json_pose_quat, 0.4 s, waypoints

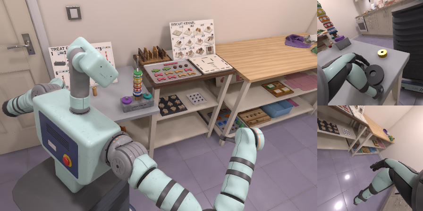R 430 -499 268, 0 0 -100, 100 0 0, 81, tips 13 -10 103, 18 89 104, 3 90 105. L 242 421 8, -35 -30 -89, -64 77 -1, 45, tips 14 0 100, 13 -78 101, 5 -37 63. Base. Camera -212 -526 942, 62 43 -65, 62 -78 8
{"right": {"position": [0.430, -0.499, 0.268], "rotation": [0.001, -0.707, -0.707, 0.000], "gripper": 0.081, "thumb": [0.013, -0.010, 0.103], "index": [0.018, 0.089, 0.104], "middle": [0.003, 0.090, 0.105]}, "left": {"position": [0.242, 0.421, 0.008], "rotation": [0.219, 0.327, -0.915, 0.083], "gripper": 0.045, "thumb": [0.014, 0.000, 0.100], "index": [0.013, -0.078, 0.101], "middle": [0.005, -0.037, 0.063]}, "base": [0.000, 0.000, 0.000]}

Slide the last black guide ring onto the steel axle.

{"right": {"position": [0.430, -0.498, 0.268]}, "left": {"position": [0.240, 0.420, 0.005], "rotation": [0.220, 0.327, -0.915, 0.084], "gripper": 0.040, "thumb": [0.013, -0.005, 0.096], "index": [0.013, -0.074, 0.096]}}
